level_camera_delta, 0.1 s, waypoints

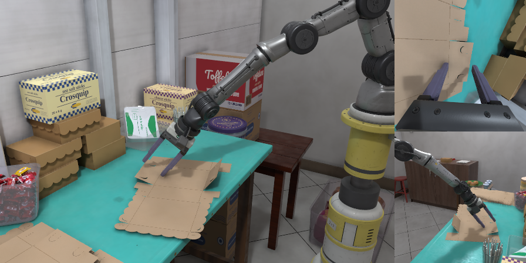R -117 476 919, -60 79 11, -78 -61 14, 55. Camera 510, 0 37 93, 100 -1 0

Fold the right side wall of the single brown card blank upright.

R502504500500500501501
